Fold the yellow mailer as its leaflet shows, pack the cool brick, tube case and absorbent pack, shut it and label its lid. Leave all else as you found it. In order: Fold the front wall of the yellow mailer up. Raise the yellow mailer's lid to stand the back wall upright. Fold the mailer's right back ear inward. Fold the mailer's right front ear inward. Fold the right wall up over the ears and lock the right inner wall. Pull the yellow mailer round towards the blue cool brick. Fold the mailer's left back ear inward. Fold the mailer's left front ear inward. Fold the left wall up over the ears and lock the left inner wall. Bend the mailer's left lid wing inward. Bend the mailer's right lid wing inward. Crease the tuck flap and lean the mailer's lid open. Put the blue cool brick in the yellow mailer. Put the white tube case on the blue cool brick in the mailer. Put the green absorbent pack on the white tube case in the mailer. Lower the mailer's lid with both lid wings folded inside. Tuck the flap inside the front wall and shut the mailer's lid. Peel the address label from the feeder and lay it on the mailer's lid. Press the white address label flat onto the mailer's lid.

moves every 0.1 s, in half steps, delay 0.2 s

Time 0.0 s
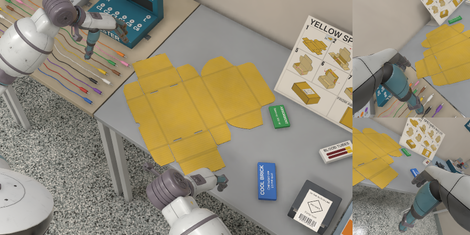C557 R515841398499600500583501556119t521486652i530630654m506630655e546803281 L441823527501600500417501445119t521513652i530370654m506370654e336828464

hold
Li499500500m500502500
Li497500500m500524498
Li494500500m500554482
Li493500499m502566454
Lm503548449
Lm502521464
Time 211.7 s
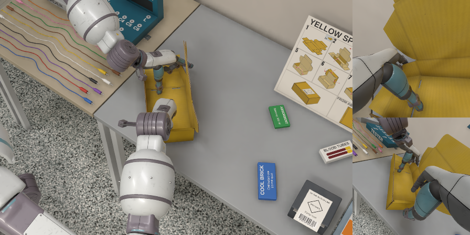C557 R490848462503599511519488597037t522518653i522595655m509554593e466809319 L498863522529596496423521440085t522507654i524358648m508445593e383781587

R515544497514460503500t500504500i501494500 L498530502
R508556500509476504500t500504500i501494500 L496518501505500495500e500508498
R506558501t501504500i501494500 L494506499503500497500e498500502
R502540500500500500500t500504500i500494500 L496496499t499501500e498498502
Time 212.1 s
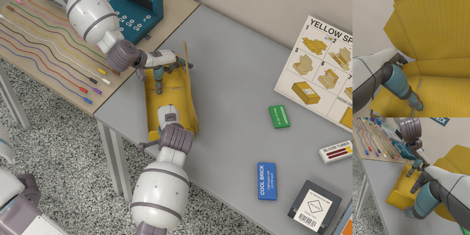C557 R492855462498598521492479597028t521523653i522588655m509554593e464811318 L497863522528596496423520440084t522506654i524358648m508445593e383781587

Rt500505500i500494500 L498488510503500497500e491498504
Rt500505500i501494500 L500486545504500501500e479482512
Rt500505500i501494500 L503490579504502511500i504498500e469464518
Rt500505500i501494500 L512490593503512531500i505498499
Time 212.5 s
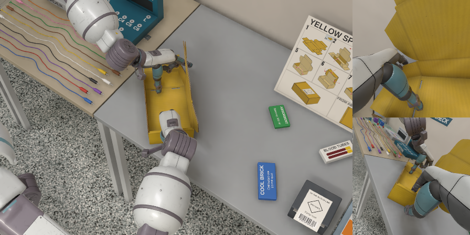C557 R492859462498598521492478597019t521528653i523581655m509554592e464813318 L497861525528596497423521440085t521507654i524358648m508445593e381779588

Rt500505500i501494500 L518486586503524544500i505498499
Rt500505500i501494500 L514482565499542543500i503499500
Rt500505500i501494500 L506482548495556534500i502502501e488440506
Rt500506500i500494500 L501480541494560525500i501501501e496436501
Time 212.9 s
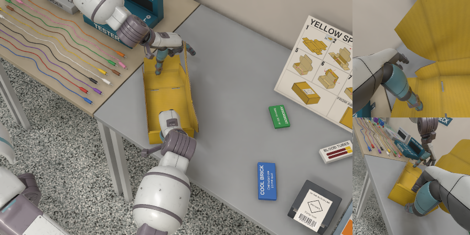C557 R492859462498598521492478597010t522534654i524574655m509554592e464812318 L498859542504600496411501454086t521507654i530356647m508445594e379767590

Rt500506500i500498500 L503480540497556522500i501499500e507446495
Rt500506500i500500499 L502484537499556522500
Rt500506500 L500486539502558521500
Rt500506500 L492490545503562515500i500498499
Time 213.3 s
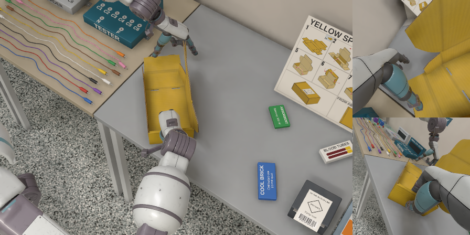C557 R492859462498598521492479597002t522541654i524571655m509554592e464812318 L498854550485599498402485492085t521507654i531357648m508445594e379757590

Rt500502500i500499500 L484494552502564509500
R500502500t500506498i501493498m500500499 L477498558500566502500e479522510
R500498502t501511496i502487496m500500496 L479502559497568497500e479532510
R500492502t501514495i502485495 L486504554493568492500e480538508
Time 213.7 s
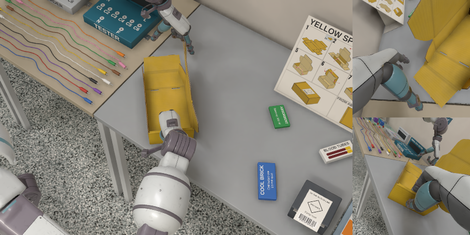C557 R492859462498598521492479597000t522544654i524571655m509554592e464812318 L495853560479597508409477533086t521507654i531355647m508445594e377759591

Ri502487495m500500496 L496510538490568488500e493550503
Ri502487496m500500496 L506512528485568482500e505556497
Rm500500496 L511516523481568484500e523560489
Rm500500496 L514516521481560485500e535554483
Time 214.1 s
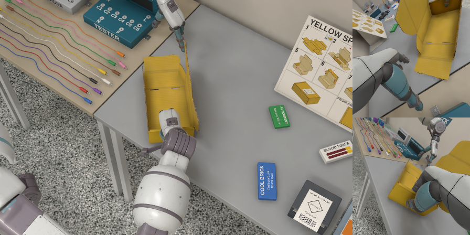C557 R492858462498598521492479597000t522545653i524569654m509554587e464812318 L494854569491599509433487573086t521507654i531355647m508445593e375768592

L510510512488538491500
Ri502487495m500500496
hold
hold
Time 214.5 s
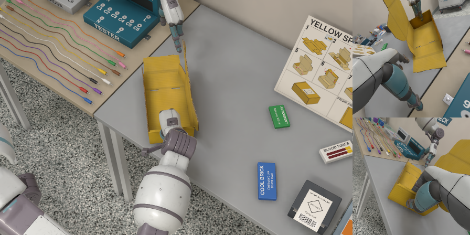C557 R492858462498598521492479597000t522544653i524569655m509555583e464812318 L496856572500600501456499590086t521507654i531355647m508445594e379775590

Rt501514496m500501498 L500502500500500500500
hold
R500500500
R498496498
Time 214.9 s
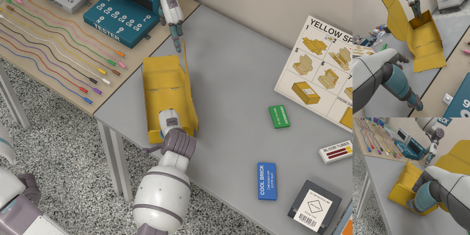C557 R492858462498598521492479597000t522544653i524569655m509555580e464812318 L496856572500600502456498590086t521507654i531355647m508445594e380775590

hold
hold
hold
hold
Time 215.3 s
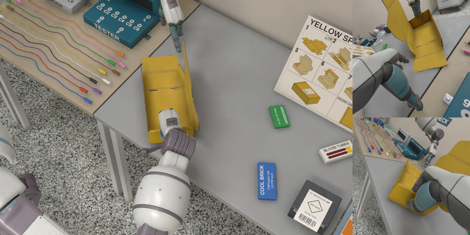C557 R492858462498598521492479597000t522544653i524569655m509556579e464812318 L496856572500600502456498590086t521507654i531355647m508445594e380776590

L501466494i490518507m501501499
L500438490t500496500i490521508
R498498500 L502442492t500492500i493521506
Lt500492499i498513502
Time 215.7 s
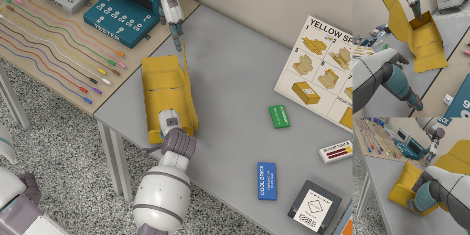C557 R492858462498598521492479597000t522544653i524569655m509556579e464812318 L497850571500600502456499590078t521506654i523369652m508446593e379773590

L500500500500500502500t500499499i499508500
Lt500499499i500504498
Lt500498500i500494498
Lt500491500i500499500m500500498
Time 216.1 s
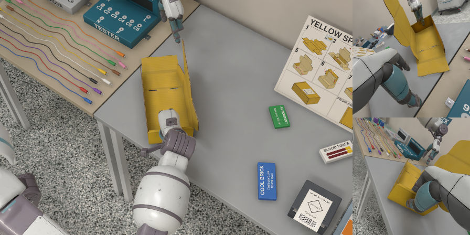C557 R492858462498598521492479597000t522544653i524569655m509556579e464812318 L496847570499600502456498590063t521500653i521387656m509446593e379772590

Lt500499500i500501500m500500501
L496498499t500498500i500503500m500500501
L494496499t500494501i500507501m500500498e493490503
Lt500502500i500499499m500499500
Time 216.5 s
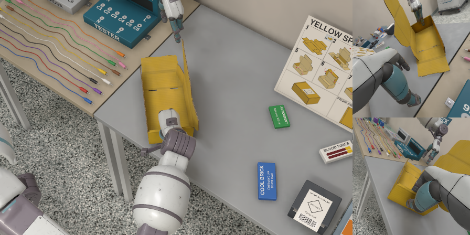C557 R492858462498598521492479597000t522544653i524569655m509556579e464812318 L496847570499600502456498590059t521495653i521386655m509446592e379772590

L498496500t500502500i500498500m500500501
Lt500505499i500498499
hold
Lt500502500
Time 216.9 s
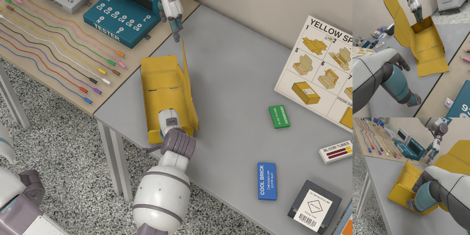C557 R492858462498598521492479597000t522544653i524569655m509556579e464812318 L495846570499600502456498590060t521496653i521386655m509446593e378771591

hold
B500499501
B500496502
B500493505
B500489507
B500487509
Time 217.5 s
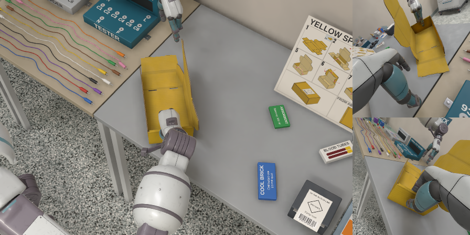C557 R492858462498598521491479597000t522544653i524569655m509556579e465812317 L495846570499600502455498589061t521498653i521387655m509446593e378771590

B500484510
B500481512
B500478514
B500476516
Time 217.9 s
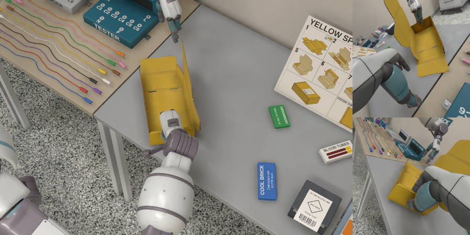C557 R493858461497598521489479597000t522544653i524569655m509556579e470812315 L494846569499600502453498588061t521498653i521387655m509446593e375771585

B501473517
B501471518
B501468520
B500467522
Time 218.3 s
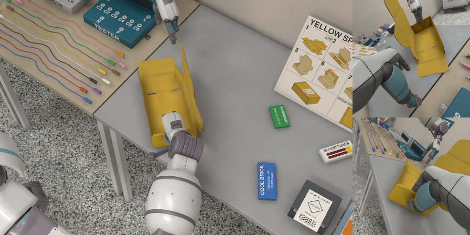C557 R495858458496598521484479596000t522544653i524569655m509556579e480812312 L491846566499600502449498586061t521498653i521387655m509446593e372771577

B500465523
B500463524
B501461525
B501460526
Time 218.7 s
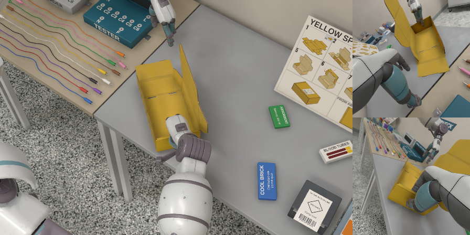C557 R498858455495598521479479595000t522544653i524569655m509556579e492812308 L487846563499600501444498583061t521498653i521387655m509446593e368771566

B501459526
B501458526
B501458527
B501458528
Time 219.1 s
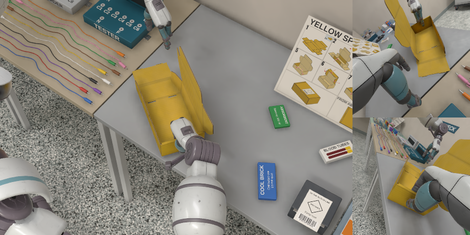C557 R502858453494598520473479594000t522544653i524569655m509556579e503812306 L484846559499600501439498579061t521498653i521387655m509446593e365771556

B501457528
B501457528
B501457527
B501458527
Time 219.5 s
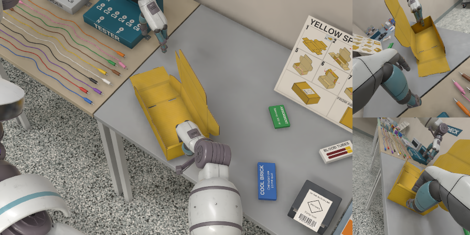C557 R507858449492598520465479591000t521544653i524569655m509556579e523812303 L480846554499600501432498573061t521498653i521387655m509446593e361771539

B501458527
B501459527
B501460526
B501462524
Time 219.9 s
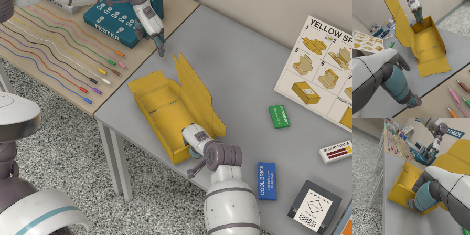C557 R512858446491598519458479588000t521545653i524569655m509556579e539812302 L477846549499600501427498568061t521498653i521387655m509446593e360771525

B501463523
B501465523
B500467522
B500469520
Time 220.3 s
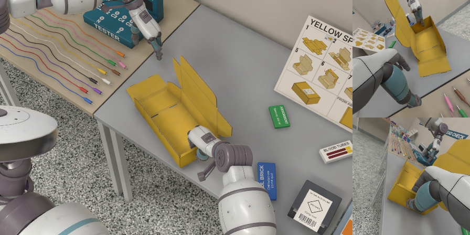C557 R516858444489598518452479585000t521545653i524569655m509556579e553812302 L475846544499600501422498563061t521498653i521387655m509446593e359771512

B500471518
B501473517
Rt502514496m500500499 B500475516
B500478514
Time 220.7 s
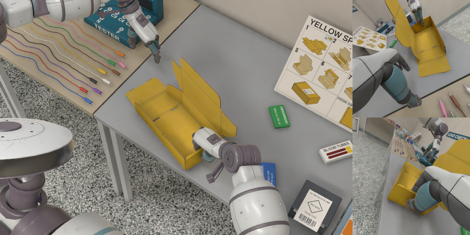C557 R520858443488598518447479582000t521545653i524569655m509556579e564812303 L472846540499600501419498558061t521498653i521387655m509446593e359771502

B500481512
B500484510
B500487509
B500490507
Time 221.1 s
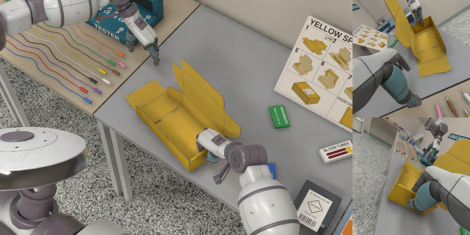C557 R522858442488598517444479580000t521545653i524569655m509556578e570812303 L472846537498600501417498556061t521498653i521387655m509446593e359771497

B500493505
hold
hold
hold
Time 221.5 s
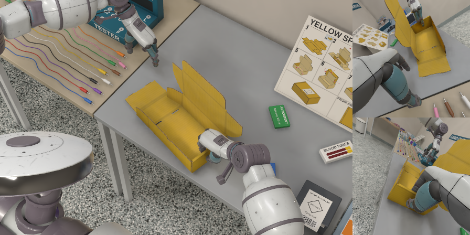C557 R524858442487598517443479579000t522545653i524569655m509556578e574812304 L471846536498600501416498554061t521498653i521387655m509446593e360771493

R514500521500486500500 L510512500500502500500
R528502539500470500500 L523522499
R535504553497462497500 L531530497502504502500
R530508550495466495500 L533530499502504502500
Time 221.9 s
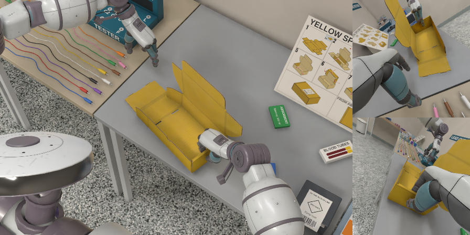C557 R525858444487598516438479576000t522545653i524569655m509556578e574813309 L472847536499600501416498554061t521498653i521387655m509446593e362772493

R517504535493478494500 L529528498502504502500
R505506513495492495500 L523526497500504500500
R500502500497500495500 L515514497
hold
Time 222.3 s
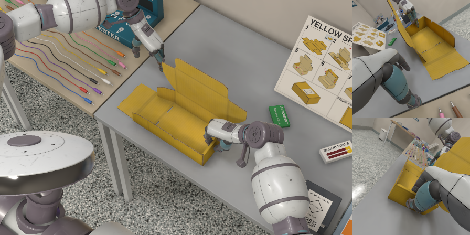C557 R530859452486599510424483562000t522545653i524569655m509556578e573814322 L478854536497600501418497557061t521498653i521387655m509446593e369775494

L502498500502500500500
hold
hold
R500502500t501507498i501494498
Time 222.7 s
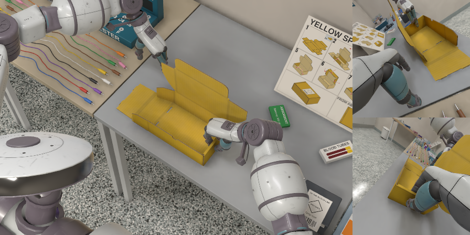C557 R530859452488599510424485563000t522544653i525569654m509556578e573814322 L479855535497600502418497557061t521498653i521387655m509446593e370776494

Rt500501500i500500501
Rt500499500i500501500
hold
Rt500499500i500500499
R498498500t500499500i500501500
R498492500t500495500i499505500m500500501
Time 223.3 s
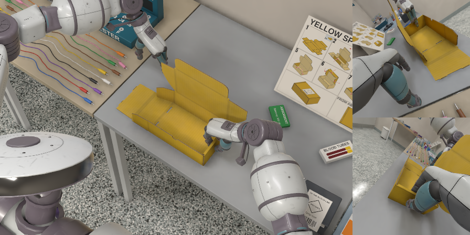C557 R530860452488599510424485563000t521543654i524571655m509556578e573814322 L479855535497600502418496557061t521498653i521387655m509446593e370776494

R500484500t501491499i499510499m500500502
R500470500t500490500i498512500m500499509
R500452500t500490500i499512500m500499506e510478500
R500432498507498508500t500490500i499511500m500499509e510478490
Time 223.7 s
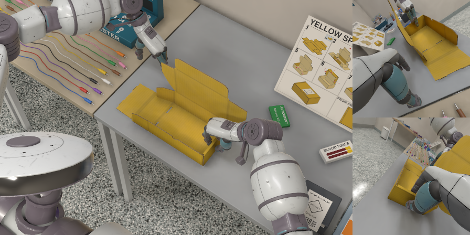C557 R530858452488599510424485563010t522536653i524578654m509555580e574813322 L479855535497600502418496557061t521498653i521387655m509446593e370776494

R499422494511502513500t500490500i499510500m500500507e510482475
R488442491507524504500t500489500i499511500
R471470493500546490500t500489500i499511500
R456492505493558486500t500491500i499508500m500500501e505488487
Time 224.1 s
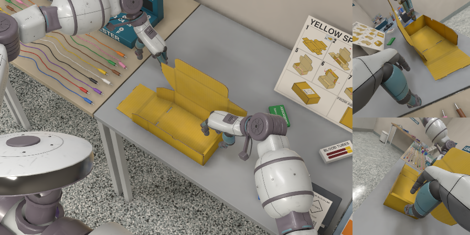C557 R530844451483598515426478563029t521524653i522592654m509554591e576809318 L479855536497600502418496557061t521498653i521387655m509446593e370776494

R451500518489560487500i500505500e491520521
R450516540486562491500e480540561
R451530563483564492500e471546594
R468562562484554498500e466548589
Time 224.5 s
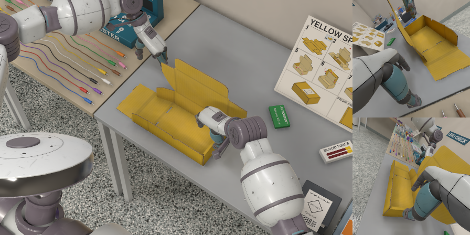C557 R522843452498599512454489588044t521514653i521602654m509554592e575810321 L479854535497600502418496557061t521498653i521387655m509446593e370776494

R487596548487536501500e465552554
R503610523491520502500e471550518
R506592510e479538502
R505572503
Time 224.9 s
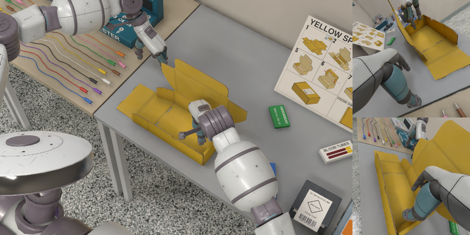C557 R517857463500600501484499599044t521514653i522602654m509554592e568820333 L479855536497600502418496557061t521498653i521387655m509446593e370776494

R500560500500500500500
R500540500
R500540498
hold
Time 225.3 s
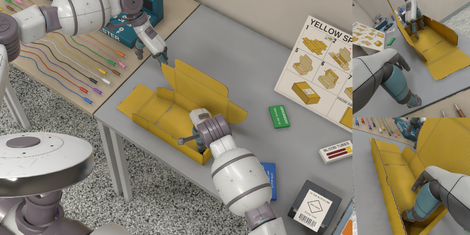C557 R517867464500600500486500599045t521513653i521601654m509554592e567823333 L479854535497600502418496557061t521498653i521387655m509446593e370776494

Rt501502500
R500540498
Ri500502501
Ri500503501
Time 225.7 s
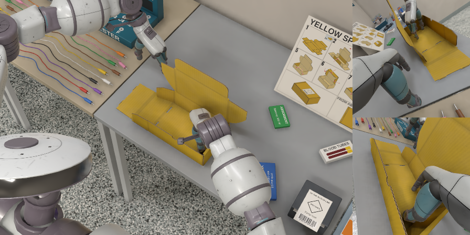C557 R517867464500600500486500599045t521512653i521601654m509554592e567823333 L479854535497600502418496557061t521498653i521387655m509446593e370776494

Rt502503501i501503501 L502508498498500498500
Rt502504501 L501522478496504489500e472512496
L500536461494506480500e457526492
Ri501504501 L510538457495504476500
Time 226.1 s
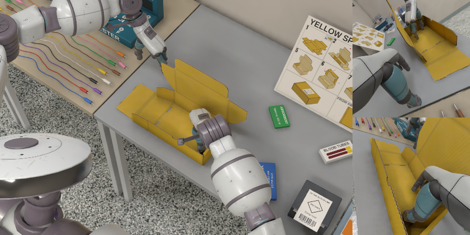C557 R517867464500600501486499599045t521512653i521601655m509554592e567823333 L479855534498600502418498557061t521498653i521387655m509446593e368777494

L513532462497500479500
Rt502504500 L494524454497500487500
Rt502505500 L470518442499500496500e439500490
Ri500505500 L465514429502500500500e435488490
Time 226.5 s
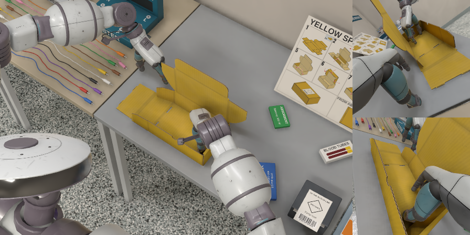C557 R517867464500600501486499599045t521513653i522601655m509554592e567823333 L481861525513599499420511559061t521498653i521387655m509446593e359783492

L479516420503500503500e449484491
Ri500505500 L511516414509500504500
Rt502505500 L542512421513500505500
L569508440516500502500
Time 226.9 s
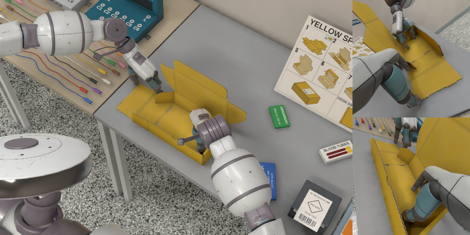C557 R517867463500600501486499599045t521513653i521601655m509554592e567823333 L475864509513599502420509559061t521498653i521387655m509446593e349780490

L580504464515500497500i501500500e552484514
L578502491513500499500
Ri500505500 L565500504508500502500
Rt502505501 L539502509504500501500i500499500
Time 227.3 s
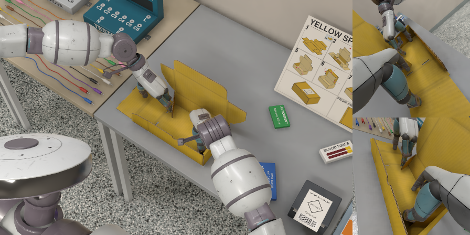C557 R517867463500600501486499599045t521513653i521602655m509554592e567823333 L486865499512599512420503560060t521498653i521388655m509446593e355778492

L515504507
Rt502506501
Ri501505500 Lm500499500
hold
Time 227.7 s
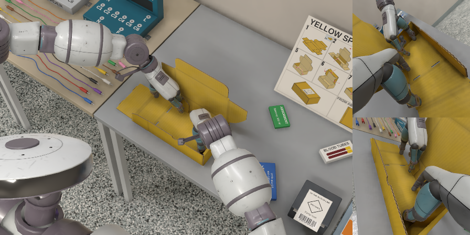C557 R517867463500600500486500599044t521514653i521602655m509554592e567823333 L494864499512598516420500560061t521498653i522387655m509446593e363777493

Rt503505500
hold
L482506506496500501500
L454510506492500500500
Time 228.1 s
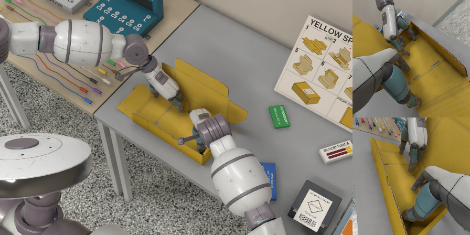C557 R517867463500600500486500599044t521514654i522602654m509554592e567823333 L494864499512598516420500560061t521498653i522387655m509445593e363777493

Rt502505500 L429510517487500501500
Ri500505501 L419506531483500504500e441508487
L411490533484500509500e441492487
Rt503505500i500505501 L401472523484500515500e436474486
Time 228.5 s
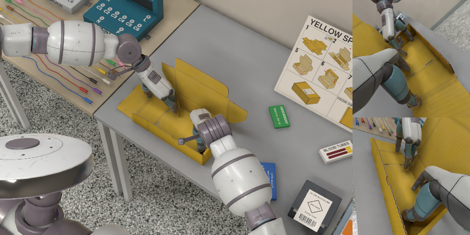C557 R517867463500600500486500599044t522514653i522602654m509554592e567823333 L486865499512599512420502560061t521498653i522387655m509445593e355778492

L390460504488500516500e424468481
Rt504506500 L385458493491500514500e413466475
L386470470493500511500e405472467
L393484447e399482457
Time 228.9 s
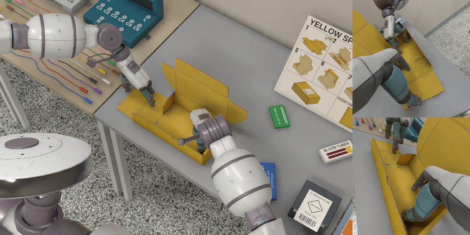C557 R517867463500600501486499599044t521513653i522602655m509554592e567823332 L463858502504600502420502559061t521498653i522387655m509445593e337773487

Ri500506500 L429508425e420496462
L472530416e460502479
L515542432
L543536462
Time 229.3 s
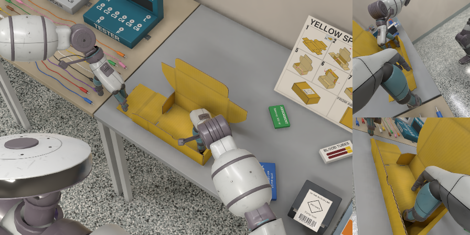C557 R517867463500600501486499599044t521513653i521602655m509554592e567823332 L445855493501600500419500559061t521498653i522387655m509445593e322771480

L554528506
Ri500505499 L554520543
L558516562e567508529
L570518561
